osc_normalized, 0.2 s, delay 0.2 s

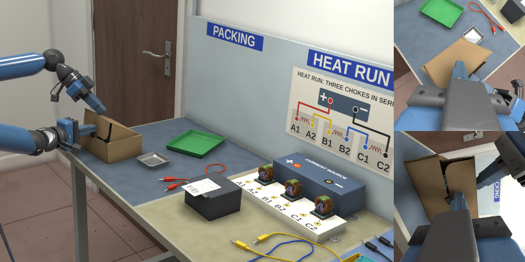R 469 18 98, 94 34 -7, 6 3 100, 0. L 514 44 148, 55 -46 -70, -64 -76 0, 0. Base. Camera -52 -1445 719, 50 78 -37, 85 -52 5

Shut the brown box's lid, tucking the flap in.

[-0.002, 0.000, -0.004, 0.000, 0.000, 0.000, 0.91, -0.014, 0.001, -0.028, 0.000, 0.000, 0.000, 0.91, 0.000, 0.000, 0.000]
